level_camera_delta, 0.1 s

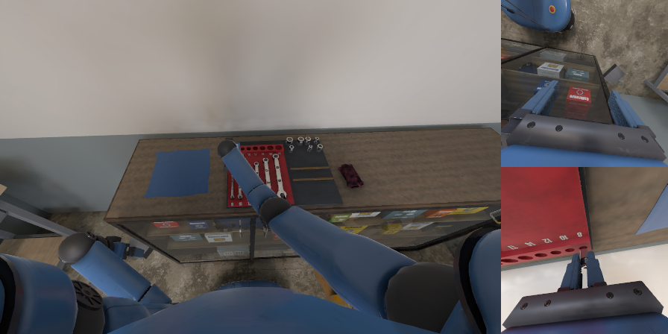R -97 683 644, -3 70 72, -100 0 -4, 15. L -460 740 152, -1 99 12, -100 0 -4, 94. Base. Camera 1743, 0 80 60, 100 0 0

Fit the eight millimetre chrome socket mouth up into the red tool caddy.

R500501500500500500485 L500500500 B500500500
